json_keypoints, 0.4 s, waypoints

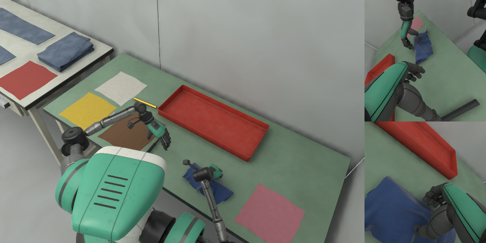R 487 -117 34, 1 0 -100, 99 -16 1, 55, tips 15 12 124, 21 82 125, 4 81 125, -13 82 121, -28 85 110. L 498 196 105, 0 -1 -100, 6 100 -1, 96, tips 15 12 123, 21 -105 124, 4 -98 126, -14 -98 123, -28 -92 108. Base. Camera -202 -317 1274, 58 31 -76, 49 -87 3
{"right": {"points": [485.8, -116.7, 153.9, 449.8, -110.8, 33.6, 523.7, -123.0, 34.2], "thumb": [15.1, 11.6, 124.1], "index": [20.8, 81.6, 125.2], "middle": [3.6, 81.4, 125.3], "ring": [-12.7, 82.5, 121.5], "little": [-27.8, 84.8, 109.6]}, "left": {"points": [497.7, 197.5, 224.6, 501.1, 254.1, 104.0, 494.5, 138.3, 105.2], "thumb": [14.7, 11.5, 123.2], "index": [21.3, -104.8, 124.2], "middle": [4.2, -98.5, 125.7], "ring": [-14.0, -98.1, 123.2], "little": [-27.8, -91.9, 107.9]}, "base": [0.0, 0.0, 0.000]}

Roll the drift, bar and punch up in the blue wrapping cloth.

{"right": {"points": [486.0, -116.6, 156.1, 444.0, -109.8, 35.7, 529.8, -123.9, 36.4], "thumb": [15.1, 4.5, 124.1], "index": [20.8, 89.1, 125.2], "middle": [3.6, 89.4, 125.3], "ring": [-12.7, 89.5, 121.5], "little": [-27.8, 91.6, 108.1]}, "left": {"points": [498.1, 193.3, 224.8, 500.3, 245.0, 104.2, 496.2, 139.0, 105.4], "thumb": [14.7, 4.1, 124.0], "index": [21.4, -95.8, 125.0], "middle": [4.1, -93.7, 125.2], "ring": [-12.6, -95.4, 121.6], "little": [-27.5, -95.7, 106.3]}}
